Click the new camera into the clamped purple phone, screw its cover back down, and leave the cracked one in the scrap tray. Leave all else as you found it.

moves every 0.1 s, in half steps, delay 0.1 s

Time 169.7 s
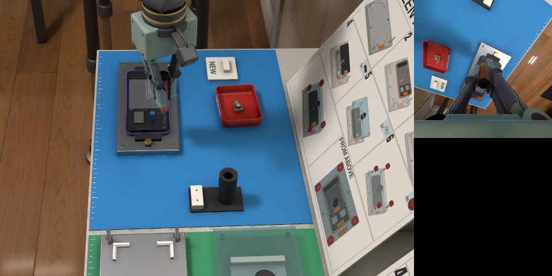C546 R492684450500600500423500437009e544639521

R500500500499386501500
R500500500500388500500e499480504
R500500500500386500500
R500500500500386500500e499480504
R500500500500388500500
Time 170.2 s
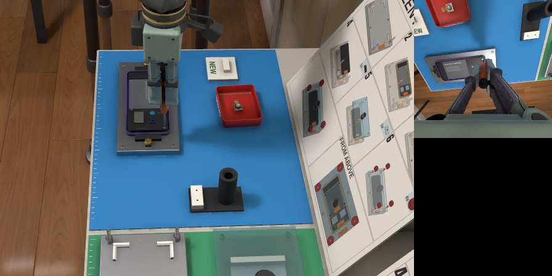C546 R492684450500600500513500401009e544634522

R500498500500386500500e497476506
R500500500500386500500
R501500501500386500500
R501500499499388501500
R500500500499386501500
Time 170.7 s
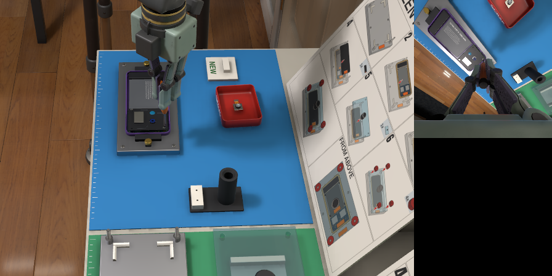C546 R492684450500600500591500458009e544630523

R500500500500386500500e497480506
R500500500500388500500
R500498500500386500500e494474506
R500500500500386500500
R500498500500386500500
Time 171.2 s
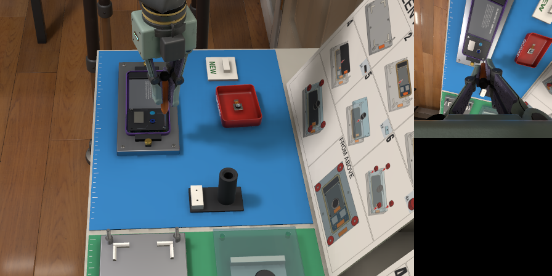C546 R492684450500600500584500555009e543625524

R500500500499388501500
R500500500499388501500e503506500
R500500500500392500500
R500500500501420501500
R500500500500452500500
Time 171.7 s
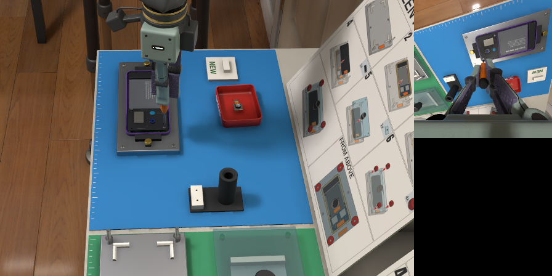C546 R492684450500600500502500600009e542624525

R500504500500478500500
R500508500
hold
hold
hold
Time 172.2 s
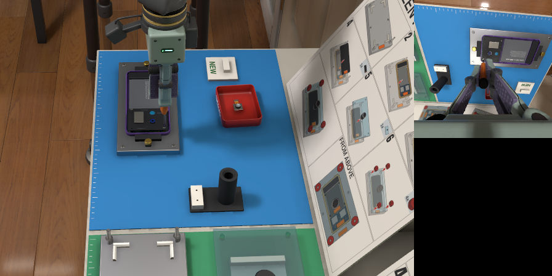C546 R492684450500600500488500599009e542624525

R500504500500522500500
R500504500500550500500
R500504500500580500500
R499504501500602500500e506520497
R499504501500610500500
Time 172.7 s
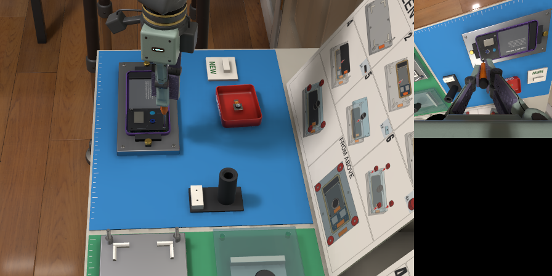C546 R492684450500600500537500593009e543628524

R499504501500614500500
R500504500503614500500e501528490
R499504501501616499500
R499504501500612500500e503518497
R499504501501614501500
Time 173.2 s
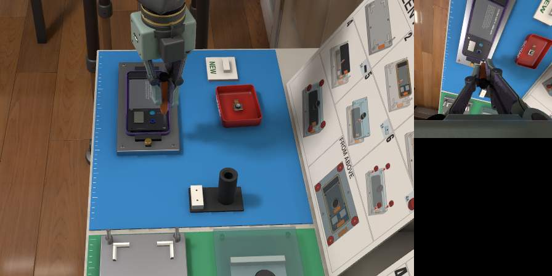C546 R491684450501600500598500518009e544633523

R500504500501614501500e503520497
R499504501500616500500
R500504503500616500500e503518497
R501504501501618501500
R501504501501614501500e501520496
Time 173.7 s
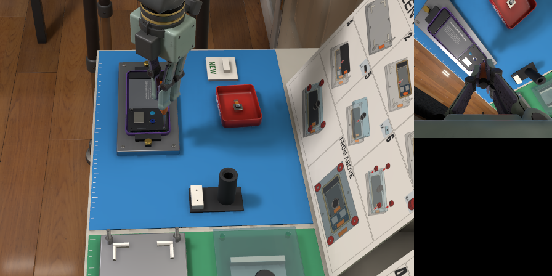C546 R491684450500600500568500426009e545638522

R501504501501614501500
R501504501500614500500e501514499
R500504500500614500500
R500504500500614500500e501502501
R500504500501616501500e499484501
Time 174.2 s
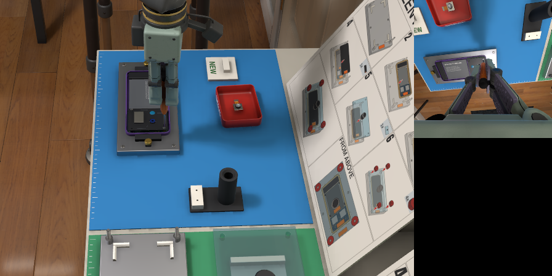C546 R492684450500600499474500403009e545641521

R500504500501616501500e500486503
R500504500500614500500
R500504500500614500500e500514497
R501504499501610501500
R500504500501582501500
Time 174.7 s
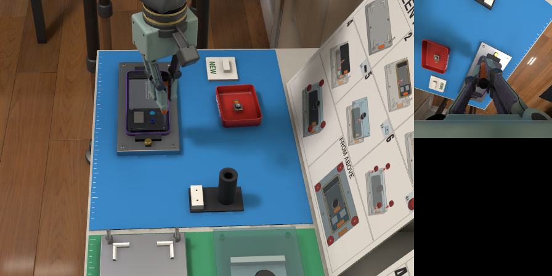C546 R492684450500600500405500469009e545641521

R500502500500550500500e500502500
R500498500500522500500
R500496500500504500500e499474504
R499494499500480500500e497462506
R499496499500454500500
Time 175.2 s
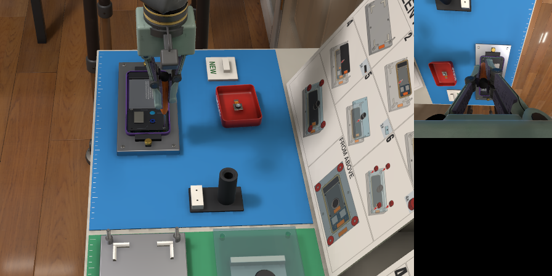C546 R492684450500600500401500486009e545637522

R499498499500424500500e496484499
R500500497500402500500e497480503
R500500500500390500500
R500500500500388500500e499484504
R500500500500386500500e497478506
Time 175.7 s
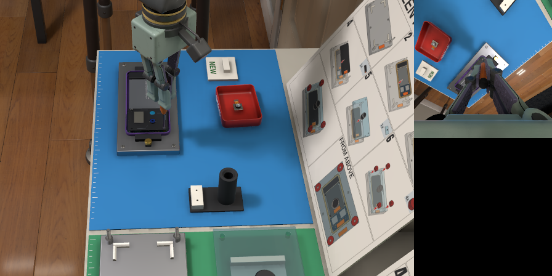C546 R492684450500600500446500416009e544633523

R500500500500388500500
R501500501500386500500
R500498500499388501500
R500500500499386501500
R500500500500388500500e496478504
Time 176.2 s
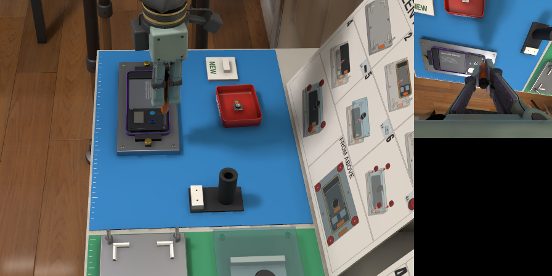C546 R492684450500600500541500409009e544630524

R500500500500386500500
R499498499500386500500e493474504
R500500500500388500500
R500500500500386500500e499494501
R500500500499386501500
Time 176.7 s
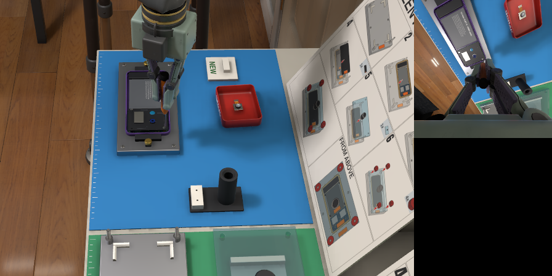C546 R492684450501600500599499488009e542624524

R500500500499388501500
R500500500500386500500e499494501
R500500500500386500500e501506499
R500500500500388500500e503512497
R500500500500386500500
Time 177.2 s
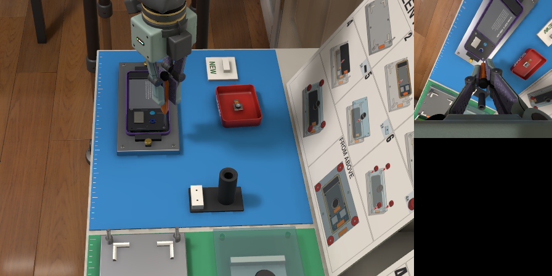C546 R492684450500600500563500578009e543625524

R500500500500388500500e500500500
R500500500499394501500e503506500
R500500500499418501500
R500500500500452500500
R500504500500478500500
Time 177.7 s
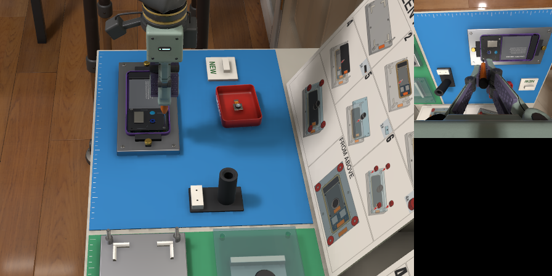C546 R492684450500600500491500600009e543625525

R500508500
hold
hold
R500504500500522500500
R500504500500548500500
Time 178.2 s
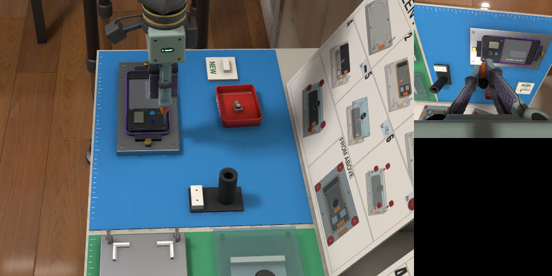C546 R492684450500600500492500600009e543626524

R500504500500578500500e503518494
R499504499501596499500
R497504500501606499500e501520493
R499504501500612500500
R499504501501612501500e506524497
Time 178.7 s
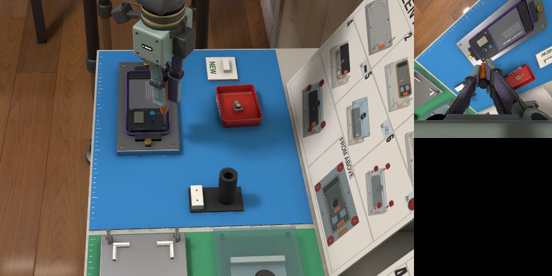C546 R491684450501600500567500574009e544631523

R500504500501612501500
R500504500501612501500e503518497
R499504501500610500500
R499504501500610500500
R499504501500612500500e503520497
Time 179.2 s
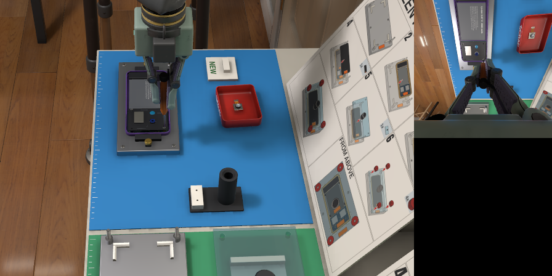C546 R491684450501600500599499486009e544636522

R501504501501610501500
R501504501501612501500e503514500
R501504501501612501500
R500504503500612500500
R499504501500612500500e501514499
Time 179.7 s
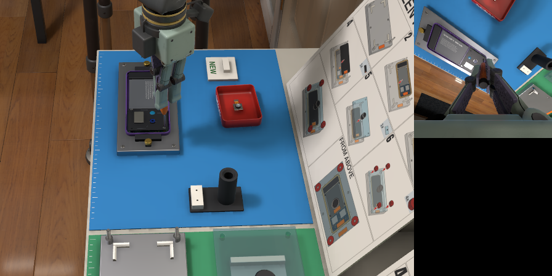C546 R492684450500600500544500410009e545640522

R500504500500610500500
R500504500501614501500e501512499
R500504500501608501500e501486504
R500504500500578500500
R500504500500548500500
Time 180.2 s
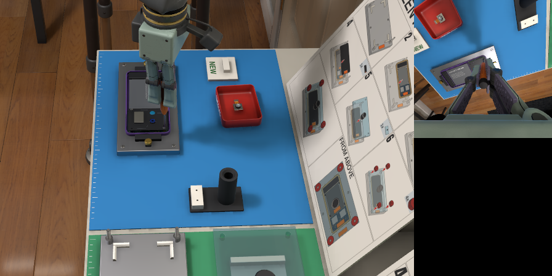C546 R492684450500600500459500409009e545639522

R500504500501524499500
hold
hold
hold
R500504500501498501500e501492504
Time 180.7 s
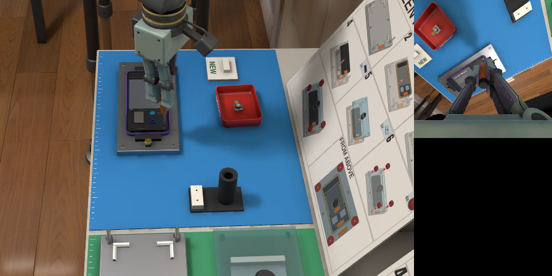C546 R492684450501600500450500413009e545639522

R500502500500494500500e501492504
R499496501500494500500
R499490501500494500500
R497484503501480501500
R493484504501458501500
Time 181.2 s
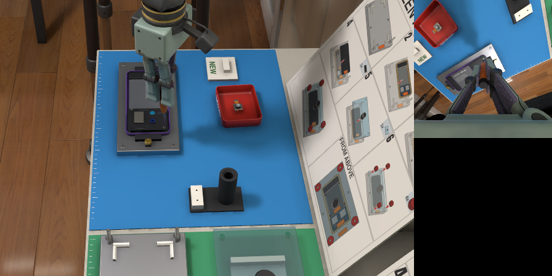C546 R491683451500600500458500409009e545638522

R487484507500432500500e496478501
R485486510500412500500e496470504
R483490511500402500500
R483498511500398500500
R482500510500394500500e496478504
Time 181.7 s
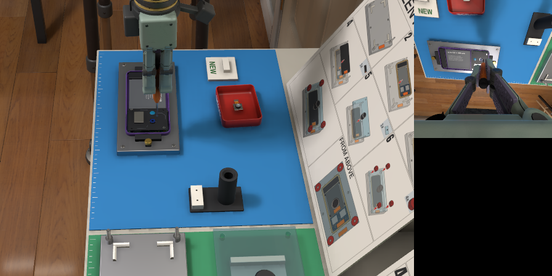C546 R488680453500600500532500405009e544632523

R483502511500396500500e494470506
R483500511500396500500e494472506
R483502511500396500500e494478503
R482500510500394500500e494474506
R483502511499394501500e493470507
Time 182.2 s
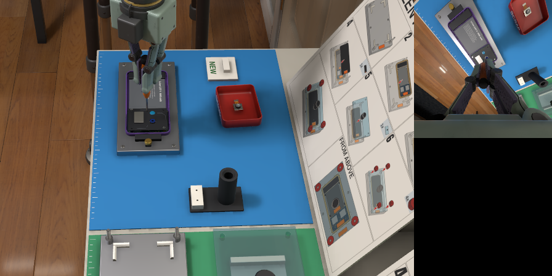C546 R483680456501600500595500470009e542625524

R483500511499396501500e497488503
R483500511500396500500e499504496
R482502510501398501500e496498496
R485502510500404500500e499506496
R487500510500420500500e500506497
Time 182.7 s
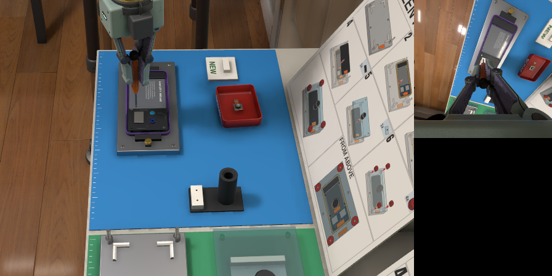C546 R479681459500600500582500557009e541624524

R492500506500442500500e500500500
R494500503500468500500
R497500500500488500500
hold
R500500500
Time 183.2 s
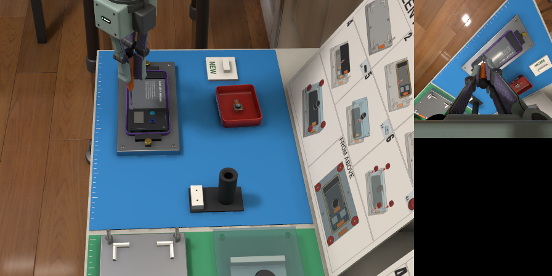C546 R477681460500600500563500577009e541624523

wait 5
R500504500
R500510500
R500512500
R500512500
R500512500
